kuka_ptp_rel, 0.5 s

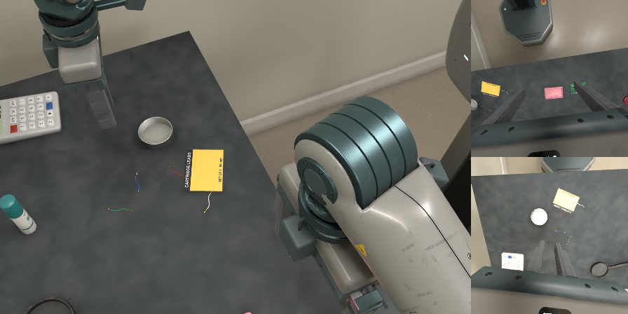R joints 100 29 -89 74 -83 99 -124, 714 -206 157, -1 0 -100, 18 98 0, 27. L joints 89 34 -63 108 98 -115 76, 553 167 191, 0 0 -100, 0 100 0, 128. Torso joints 631. Camera 711 316 749, -21 -51 -83, -92 40 -1

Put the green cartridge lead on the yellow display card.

R: PTP_REL {A1 -6.16, A2 -8.46, A3 -1.84, A4 -9.43, A5 -3.58, A6 -5.88, A7 5.36}
L: PTP_REL {A1 0.02, A2 0.00, A3 0.01, A4 0.06, A5 0.03, A6 -0.01, A7 0.07}
